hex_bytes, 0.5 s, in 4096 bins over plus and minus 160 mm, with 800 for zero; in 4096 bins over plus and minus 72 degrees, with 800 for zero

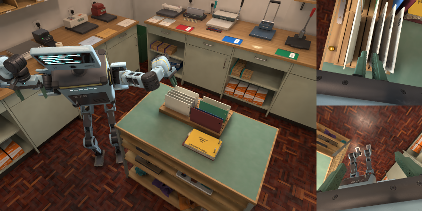R -672 732 839, 0 100 0, -99 0 -15, 110. L 122 954 1235, 42 87 -27, -55 0 -84, 13. Base. Camera 1166, 0 69 72, 100 0 0

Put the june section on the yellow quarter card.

8008008008008008000006CB802A74800800800E14800800800
